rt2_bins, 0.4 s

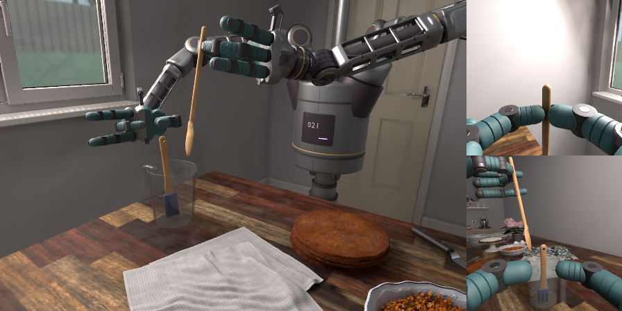R 918 -226 1061, 51 84 17, 86 -52 -3, 32, tips 0 -31 208, 37 164 207, 0 28 211, -37 164 207. L 962 18 1278, 86 -48 14, -49 -87 2, 3, tips 0 20 208, 37 -138 227, 0 -12 211, -37 -124 232. Camera 1533 521 1251, -78 -56 -29, -59 81 1

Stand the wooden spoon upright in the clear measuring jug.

0 128 127 128 128 128 128 215 128 128 128 128 128 128 128 128 128 128 128 128 131 124 128 127 126 128 255 128 128 128 128 128 128 128 128 128 128 128 128
